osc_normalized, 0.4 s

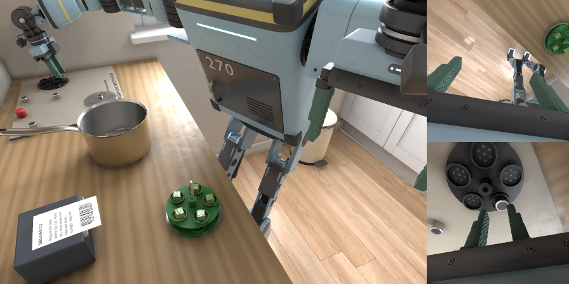R 303 -726 52, -14 14 -98, -71 -70 1, 30. L 343 368 303, 0 0 -100, 0 -100 0, 110. Base. Camera 626 392 506, -57 -52 -64, -67 74 -1

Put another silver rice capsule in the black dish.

[0.236, 0.357, 0.063, -0.118, -0.117, -0.001, 0.30, 0.000, 0.000, 0.000, 0.000, 0.000, 0.000, -1.00, 0.000, 0.000, 0.000]
